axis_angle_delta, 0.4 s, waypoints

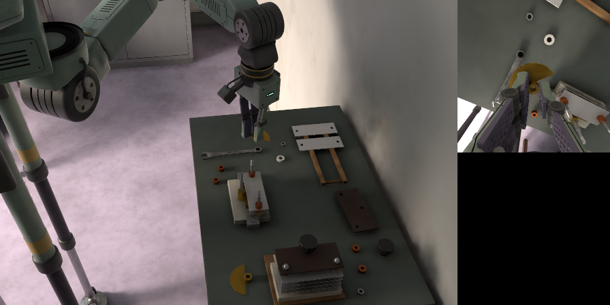R 583 -119 876, 0 0 -100, 23 -97 0, 12. Base. Camera 260 -807 1528, 26 68 -69, 93 -36 -1

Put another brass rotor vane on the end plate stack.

position: -5.6 -7.5 2.7; rotation: 0.00 0.01 -1.00 38.8; gripper: 0.9
base: 0.0 0.0 0.0
